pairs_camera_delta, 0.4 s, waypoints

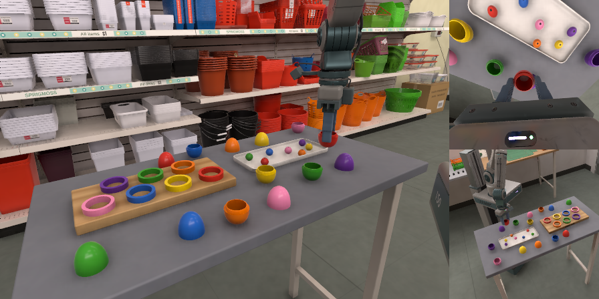R 256 -39 671, 5 93 36, 47 -34 82, 44. Base. Camera 304, -4 -93 -36

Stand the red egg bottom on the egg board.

position x=-143 y=+19 z=-31 rotation rx=-0.1 ry=-0.1 rz=+0.1 grip=-3 | base forward=+0 left=+0 turn_left=+0.0
